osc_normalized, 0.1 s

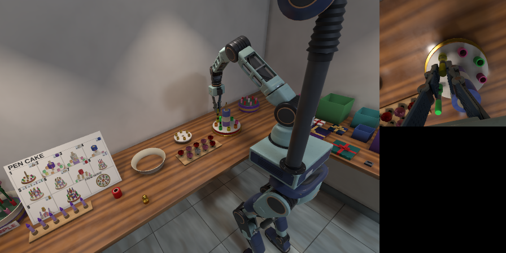R 600 -93 138, 0 -1 -100, -18 -98 1, 15. Base. Camera -317 709 773, 73 -44 -53, -57 -82 -11

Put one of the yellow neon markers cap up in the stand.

[0.000, 0.000, -0.015, 0.000, 0.000, 0.000, 0.91, 0.000, 0.000, 0.000]
